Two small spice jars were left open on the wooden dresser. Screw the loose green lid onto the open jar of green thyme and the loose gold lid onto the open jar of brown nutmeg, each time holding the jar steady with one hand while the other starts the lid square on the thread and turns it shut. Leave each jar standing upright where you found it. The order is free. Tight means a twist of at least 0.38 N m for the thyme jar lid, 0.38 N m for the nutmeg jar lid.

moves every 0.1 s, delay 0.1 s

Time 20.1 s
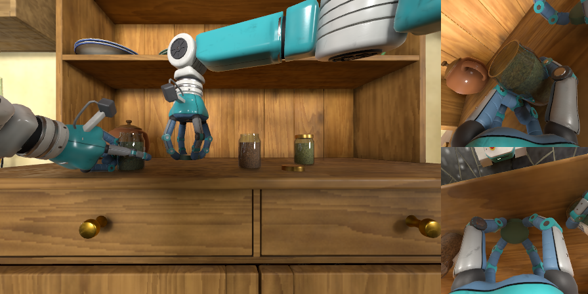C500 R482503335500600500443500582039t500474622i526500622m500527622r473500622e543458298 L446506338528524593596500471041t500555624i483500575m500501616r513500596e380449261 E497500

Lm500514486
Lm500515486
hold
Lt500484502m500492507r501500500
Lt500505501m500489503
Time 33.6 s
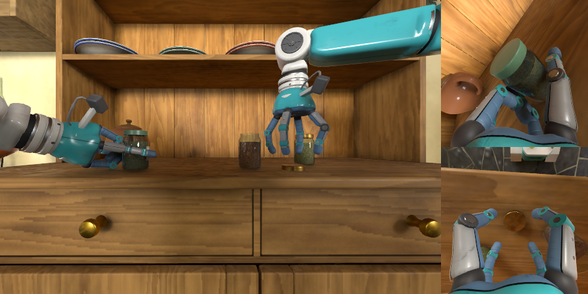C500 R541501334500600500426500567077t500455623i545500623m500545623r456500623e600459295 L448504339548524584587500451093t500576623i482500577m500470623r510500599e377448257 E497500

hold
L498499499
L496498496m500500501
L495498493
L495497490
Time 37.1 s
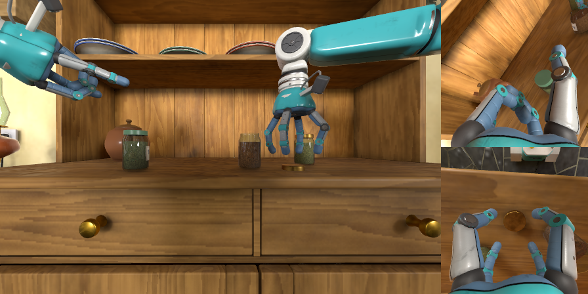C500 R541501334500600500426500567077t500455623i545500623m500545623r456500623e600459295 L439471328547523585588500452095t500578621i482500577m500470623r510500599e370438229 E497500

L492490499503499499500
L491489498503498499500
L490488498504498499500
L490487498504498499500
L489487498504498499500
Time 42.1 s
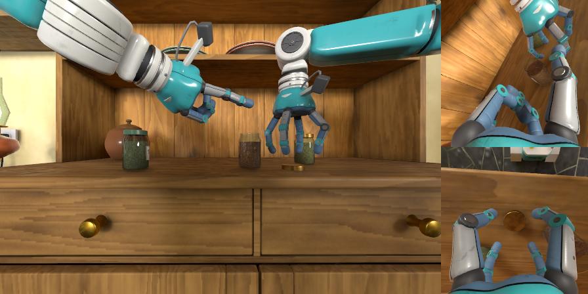C500 R541501334500600500426500567077t500455623i545500623m500545623r456500623e600459295 L498484331565524572574500433095t500578621i482500577m500470623r510500599e402435278 E497500

L500533499
L500523499
L499513499
L500507499500499501500
L500503499
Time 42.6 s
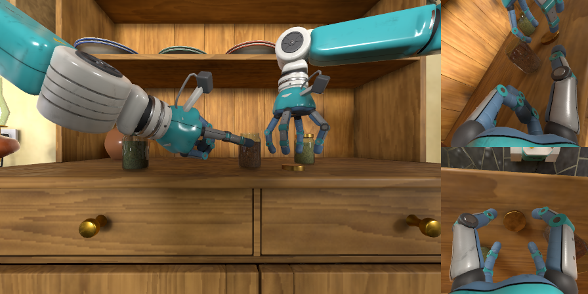C500 R541501334500600500426500567077t500455623i545500623m500545623r456500623e600459295 L498499331565524572574500433095t500578621i482500577m500470623r510500599e403446286 E497500

L500500499
hold
hold
hold
hold
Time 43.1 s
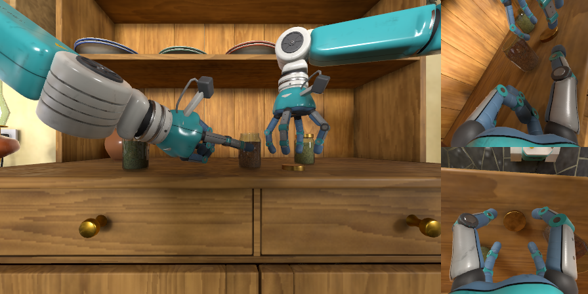C500 R541501334500600500426500567077t500455623i545500623m500545623r456500623e600459295 L498501331564525573575500434095t500578621i482500577m500470623r510500599e404447286 E497500

R500506499
R500513498
R500516498
R499515499
R500511499
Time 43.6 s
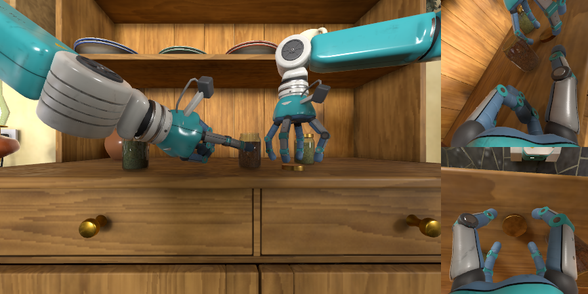C500 R541506334500600500426500567077t500455623i545500623m500545623r456500623e601461296 L498501331564525573575500434095t500578621i482500577m500470623r510500599e404447286 E497500

R500506499
R500502499
R500501499
Rr499500500
hold
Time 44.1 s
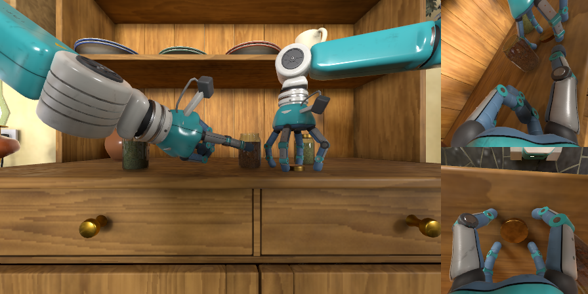C500 R541510334500600500426500567076t500455623i545500623m500545623r455500623e601463296 L498501331564525573575500434095t500578621i482500577m500470623r510500599e404447286 E497500

Rt500504500i496500500m500496500r504500500 L501499501
Rt500512500i488500500m500488500r512500500 L507504506
Rt500512500i488500500 L513508513
Rt500512500i488500500m500488500r512500500 L518508518500501499500
Rt500512500i488500500m500488500r512500500 L521505521
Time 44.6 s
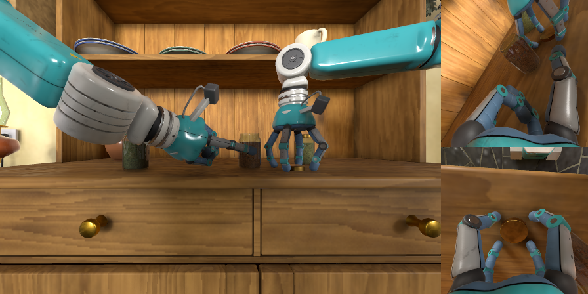C500 R541510334500600501426499567061t500464623i537500623m500538623r461500623e602463296 L501503334564525573575500434095t500578621i482500577m500470623r510500599e407449289 E497500

Rt500510500i489500500m500488500r512500500 L521502522
Rt500505500i495500500m500495500r510500500 L521500521
Rt500499500i499500500m500500499r505500500 L517499516
Rt500514494i480500492m500480492r519500492 L512499510
Rt500526486i464500479m500464480r534500480 L506498504
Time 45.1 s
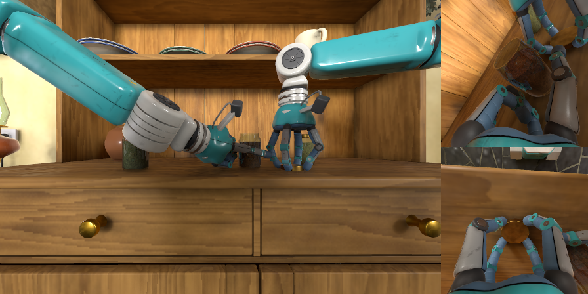C500 R540509334500600501426499567044t500473624i528500624m500530624r471500624e602463296 L511505345565524572574500433095t500578621i482500577m500470623r510500599e417453293 E497500

Rt500533480i457500469m500456471r542500470 L502498500
Rr541500471
hold
Lt500493502m500509500
Lt500481505m500509502
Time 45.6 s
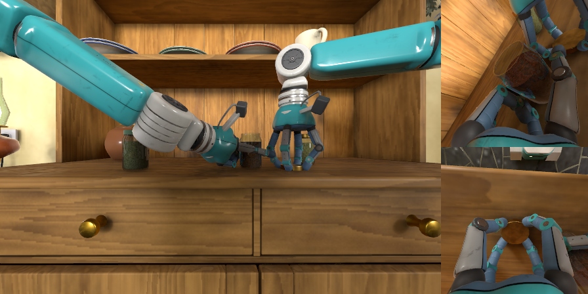C500 R540510334500600500426500567039t500476622i526500623m500528622r473500622e602463296 L513505347565524572574500433095t500578621i482500577m500470623r510500599e419453294 E497500

Lt500479505m500514498
Lt500479503m500516496
Lt500476501m500517494
Lt500472499m500515494
Lt500467499m500514494
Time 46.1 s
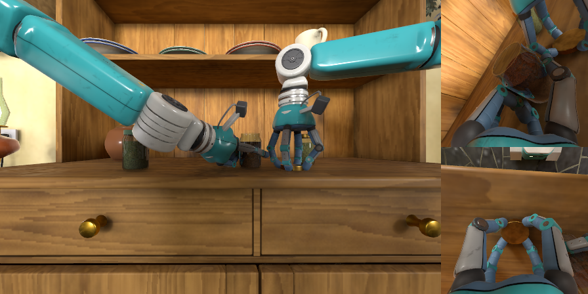C500 R540510334500600500426500567039t500476622i526500623m500528622r473500622e602463296 L513505347565524572574500433060t500561625i482500577m500487621r511500599e419453294 E497500

Lt500462497m500513494
Lt500461496
Lm500509495
hold
hold
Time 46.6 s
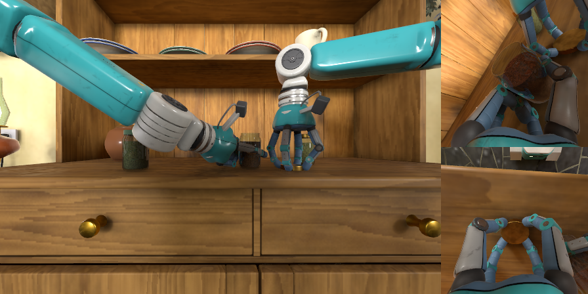C500 R540510334500600500426500567039t500476622i526500623m500528622r473500622e602463296 L513505347565524572574500433045t500558625i482500576m500499617r511500598e419453294 E497500

R500491500
R500481502 Lm500509494
R498469506500504500500 L500499499501500500500m500512490
R495462511500509499500 Lm500516486
R489460516500515499500
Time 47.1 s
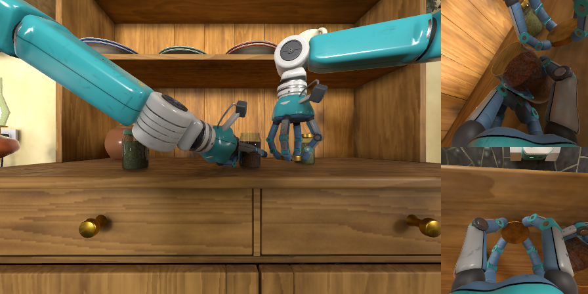C500 R540503336500600500427500569039t500476622i526500623m500528622r473500622e600460296 L513505347565524572574500433044t500557625i482500576m500500617r511500598e419453294 E497500

R483462519501519500500e468481505 Lm500516486
R475469519501520500500e461482505
R469478517501517500500
R468488513500511500500
R472494507500505500500
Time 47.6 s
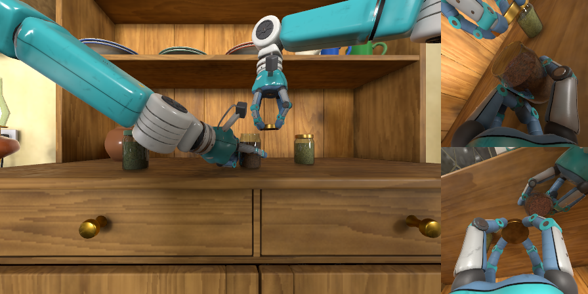C500 R529486345500600500453500588039t500476622i526500623m500528622r473500622e581451299 L513505347565524572574500433043t500557625i482500576m500500616r511500598e419453294 E497500

R481497500
R488498496501500500500
R494499496
R497499497
hold
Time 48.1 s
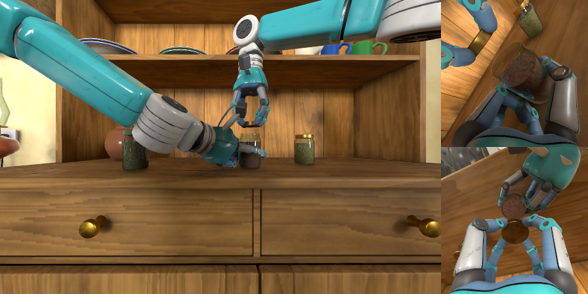C500 R520485346500600500457500590039t500476622i526500623m500528622r473500622e571451300 L513505347565524572574500433043t500556625i482500576m500500616r511500598e419453294 E497500

hold
hold
hold
Rm501458472
Rm501458472
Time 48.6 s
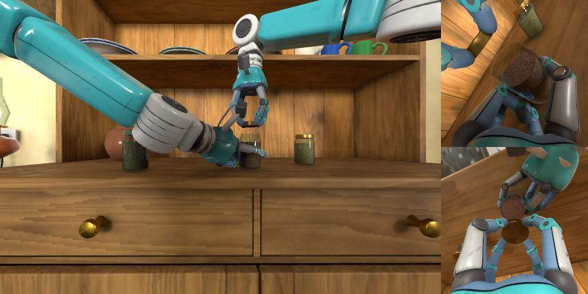C500 R519485346500600500457500590039t500476622i526500623m500528622r473500622e571451300 L513505347565524572574500433043t500556625i482500576m500500616r511500598e419453294 E497500

Rm501458472
Rm501458472
Rm501458472
Rm501458472
Rm501458472
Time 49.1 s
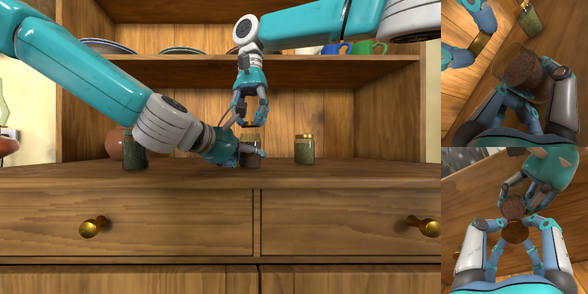C500 R520485346500600500457500590039t500476622i526500623m500528622r473500622e571451300 L513505347565524572574500433043t500556625i482500576m500500616r511500598e419453294 E497500

Rm501458472
Rm502458472
Rm502458472
Rm502458472
Rm502458472
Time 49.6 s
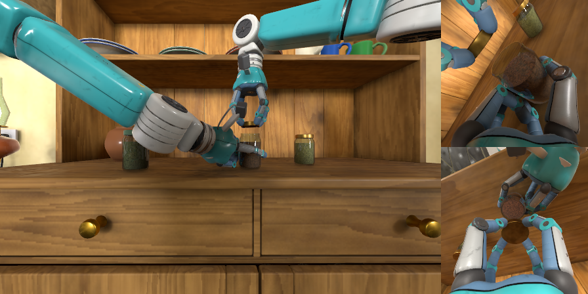C500 R520485346500600500457500590039t500476622i526500623m500528622r473500622e571451300 L513505347565524572574500433043t500556625i482500576m500500616r511500598e419453294 E497500

R499499495m502458471
R498500488m502458471
R497502484m502458472
R497505484m502458472
R498507488m502458471
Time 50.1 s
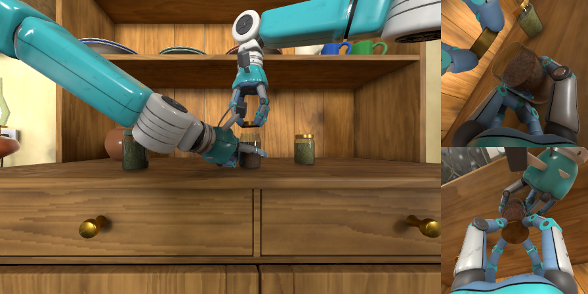C500 R519486342500600500457500590039t500476622i526500623m500528622r473500622e574451300 L513505347565524572574500433043t500556625i482500576m500500616r511500598e419453294 E497500

R499508493m502458471
R500508496m502458471
R500506498m502458471
R500505499i458500469m502458471
R500504499m502458471
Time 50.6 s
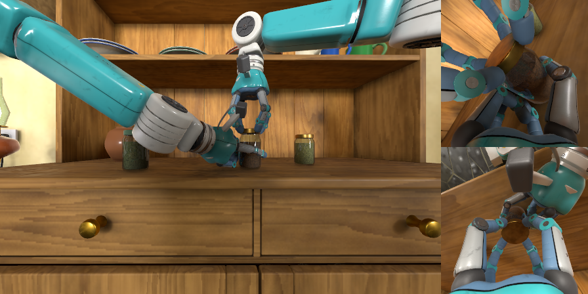C500 R518490339500600500457500590039t500476622i526500623m500528622r473500622e577453300 L513505347565524572574500433043t500556625i482500576m500500616r511500598e419453294 E497500

R500502499500503500500m502458472e501498499
R500501499500509500500m502458472
R500501498499516499500m502458472
R500501498499525499500m502458471
R499501498499532500500m502458472
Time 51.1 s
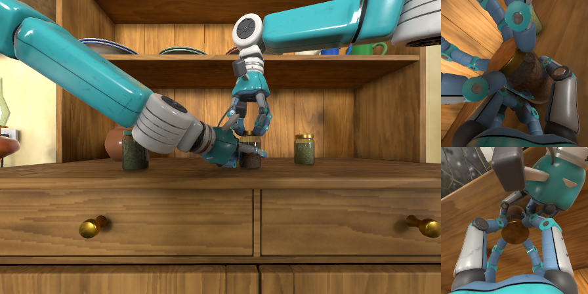C500 R518491339500600501473499596039t500476622i526500622m500528622r473500622e577452300 L513505346565524572574499433043t500556625i482500576m500500616r511500598e419454294 E497500

R499502499500537500500m502458472
R499502499500539499500m502458472e498495498
R499502498499540499500m502458472
R500502499499541500500m502457471r541500471
R500502499499541500500m502457471
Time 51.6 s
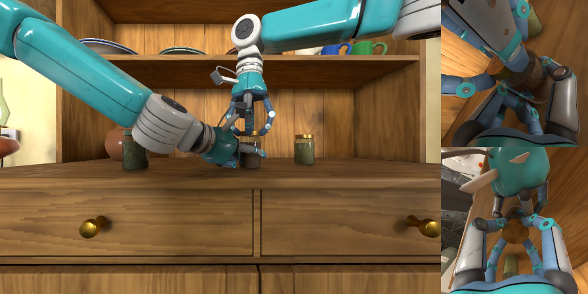C500 R518491339500600501542499591039t500476622i526500622m500528622r473500622e577450299 L513505346565524572574499433043t500556625i482500576m500500616r511500598e419454294 E497500

R499502499499540500500m502457471
R499503499500538499500m502457471e498494497
R500503499500535499500m502457471
R500503499499530499500t500531480m502457471 L500498500
R500503499499525500500m502457471
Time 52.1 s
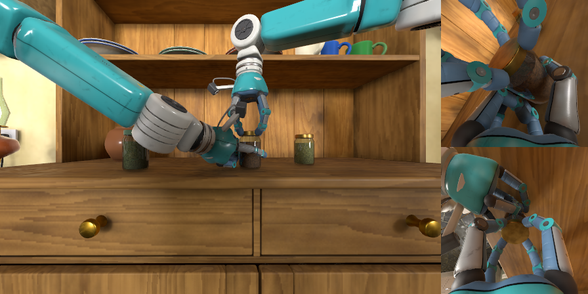C500 R517491339500600501587500549039t500476622i526500622m500528622r473500622e576447298 L513505347565524572574499433043t500556625i482500576m500500616r511500598e419454294 E497500

R500502499499519500500i458500469m502457471
R500502499499512499500i457500468m502457470r542500470
Rm502456470
Rm502456470
Rm502456470
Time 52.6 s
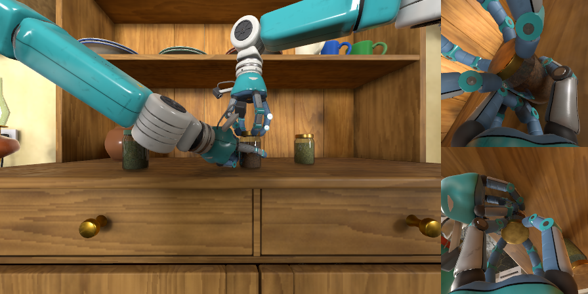C500 R517491339500600500597500524039t500476622i526500622m500528622r473500622e575447298 L513505346566524571573500432042t500555624i482500577m500501616r511500600e418454294 E497500

Rm502456470
Rm502456470 Lt500496502m500487504r501500500
Rm502457470 Lt500506500m500491500r501500500
Rm502456470 Lt500504501m500491500r500500499
R500502498500502500500m502456470 Lt500503501m500490501r500500499
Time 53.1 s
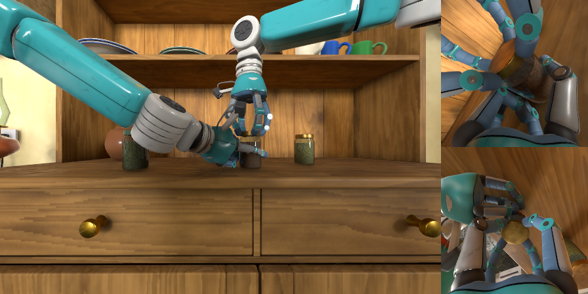C500 R517491340500600500597500523039t500476622i526500622m500528622r473500622e575447298 L513505346566524571573500432051t500560625i483500577m500495617r510500601e418454294 E497500

Rm503456470 Lt500500502m500486504
R499502498m503456470 Lm500485504
Rm503456470 Lt500499502m500484504r501500499
Rm503456470 Lt500502501m500488502
Rm503456470 Lt500505499
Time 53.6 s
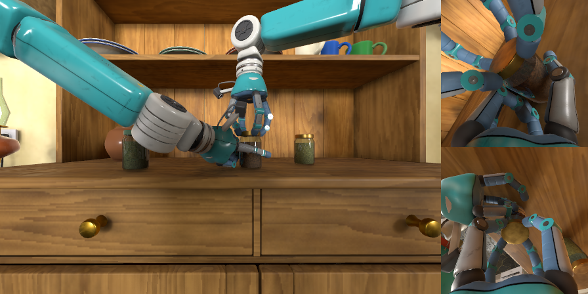C500 R517491339500600501598500522039t500476622i526500622m500528622r473500622e576447298 L513505347565524572574500433078t500568625i482500578m500476621r510500601e418453294 E497500

Rm503456470 Lt500511495
Rm503456470 Lt500515492
Rm503457470 Lt500516491
Rm503456470 Lt500506496m500499501
R500501499t500517492i474500488m502474489r525500489 Lt500498501
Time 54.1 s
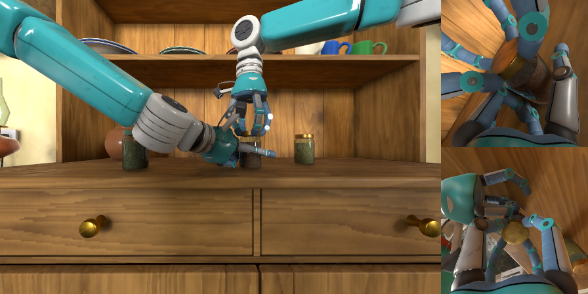C500 R517491339500600501598500522039t500476622i526500622m500528622r473500622e576447298 L513505347565524572574500433100t500583618i482500578m500471622r510500601e419453294 E497500

R500499499t500501500i499500500m500499500r501500500 Lt500495503
Rt500499500i501500500m500501500r499500500 L496498494
R499499499t500498500i502500500m500502500r498500500 L488497486
R499494498t500497500i503500500m500503500r497500500 L479495477
R499485498t500491500i508500500m500507500r493500500 L472492468
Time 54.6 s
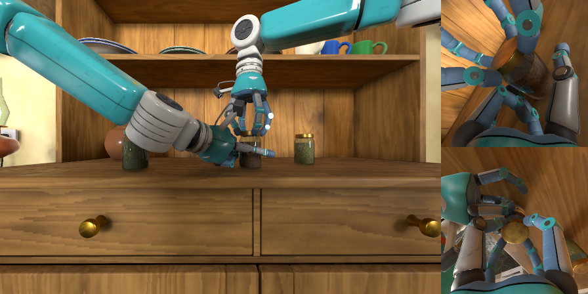C500 R517491339500600500598500522044t500473623i529500623m500531623r471500623e575446297 L510504344565524572574500433099t500581619i482500578m500470623r510500601e416452293 E497500

R500474496t500482500i517500500m500516500r484500500 L469486462
R500467493m500514500r485500500 L469480460
R500466489t500489500m500510500 L470477462
R500471485m500504500e499483491 L469476464
R500479486 L473480471e476477470
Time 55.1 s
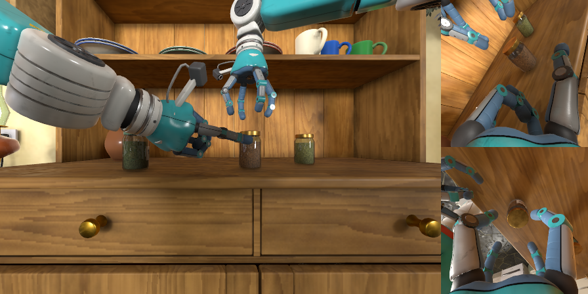C500 R517478336500600500598500522076t500456623i544500623m500545623r456500623e574441295 L494497325565523572574500433098t500581619i482500578m500470623r510500601e400444283 E497500

R500487490 L484487482e502464474
R501492495 L493494493e529453477
R501493496 L497496498e527466485
R500495496
hold
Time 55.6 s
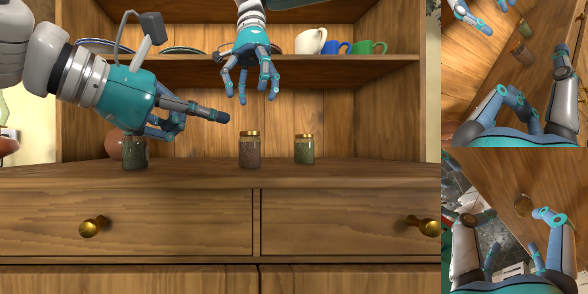C500 R517472332500600500598500522079t500454623i546500623m500546623r454500623e574437292 L486491316565523572574500433098t500581619i482500578m500470623r510500601e401426269 E497500

hold
hold
hold
hold
hold
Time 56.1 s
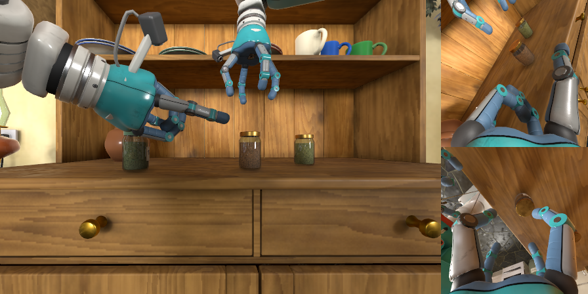C500 R517471332500600500598500522079t500454623i546500623m500546623r454500623e574437292 L486491316565524572574500433098t500581619i482500578m500470623r510500601e402426269 E497500

hold
hold
hold
hold
hold
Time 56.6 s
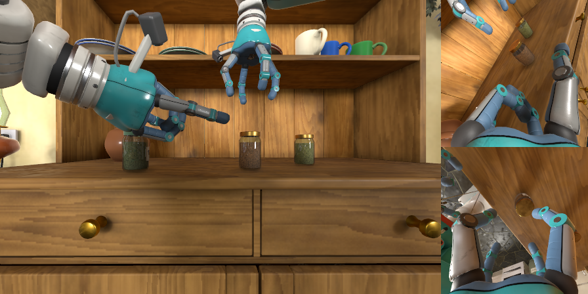C500 R517471332500600500598500522079t500454623i546500623m500546623r454500623e574437292 L486491316565524572574500433098t500581619i482500578m500470623r510500601e402426269 E497500

hold
hold
hold
hold
hold
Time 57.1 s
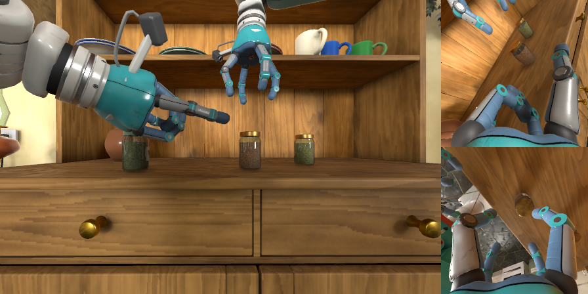C500 R517472332500600500598500522079t500454623i546500623m500546623r454500623e574437292 L486491316565524572574500433098t500581619i482500578m500470623r510500601e402426269 E497500

done
